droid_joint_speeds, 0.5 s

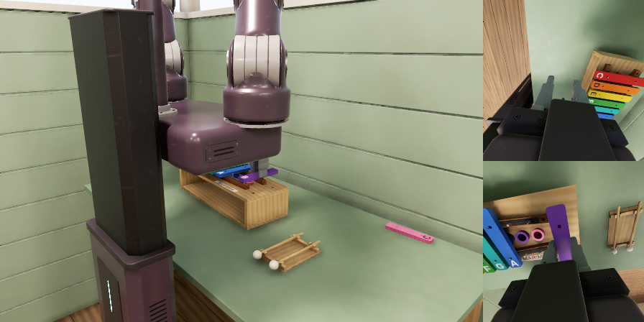R joints -46 36 40 88 0 16 49, 314 77 927, 1 0 -100, -4 -100 0, 29. L joints 72 15 34 121 -1 11 15, 141 445 1015, 0 0 -100, 100 -6 0, 37. Torso joints 843. Base. Camera -423 -717 1298, 61 73 -30, 77 -64 0

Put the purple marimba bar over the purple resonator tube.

[-0.21, 0.39, -0.34, -0.54, 0.02, 0.50, 0.24, 0.80, 0.00, 0.00, 0.00, 0.00, 0.00, 0.00, 0.00, 0.60, 0.000, 0.000, 0.000, 0.000]
